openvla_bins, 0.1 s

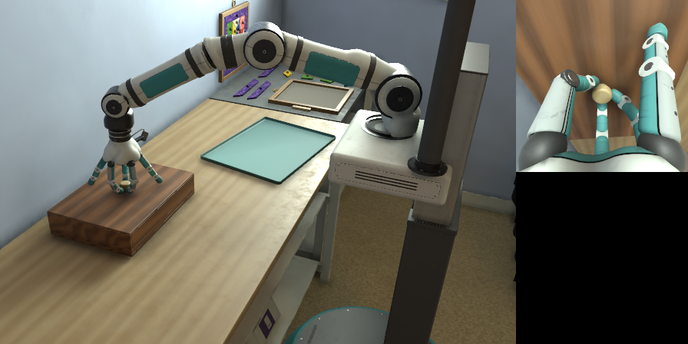R -373 40 1526, -4 88 47, 14 47 -87, 24, tips 0 -21 145, 94 -30 144, 11 16 146, -11 16 146, -95 -31 143. Base. Camera 866, 4 -88 -48

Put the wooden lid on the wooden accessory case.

128 128 128 128 128 128 53 128 125 128 130 127 125 130 131 128 126 132 128 125 126 125 128 128 128
